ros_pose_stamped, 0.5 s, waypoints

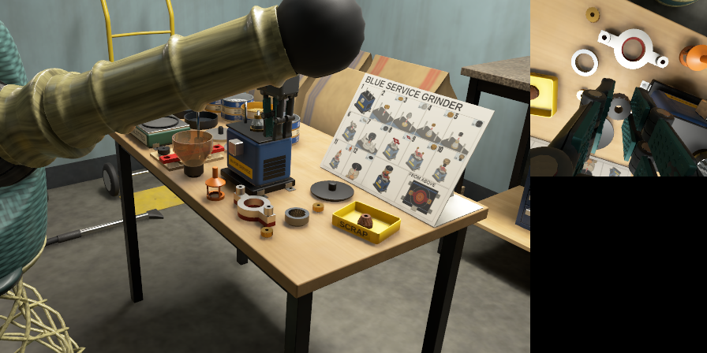R 659 -249 210, 0 -1 -100, 7 100 -1, 20. Base. Camera -152 -1059 611, 63 66 -41, 73 -68 2
pose: {position: {x: 0.6595, y: -0.2491, z: 0.2102}, orientation: {x: -0.034, y: -0.999, z: 0.006, w: 0.001}}
gripper: {position: 0.0204}
base: {forward: 0.0000, left: 0.0000, turn_left: 0.000}

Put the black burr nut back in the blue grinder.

pose: {position: {x: 0.7209, y: -0.1313, z: 0.2697}, orientation: {x: 0.238, y: -0.971, z: 0.005, w: -0.002}}
gripper: {position: 0.0168}
base: {forward: 0.0000, left: 0.0001, turn_left: 0.000}
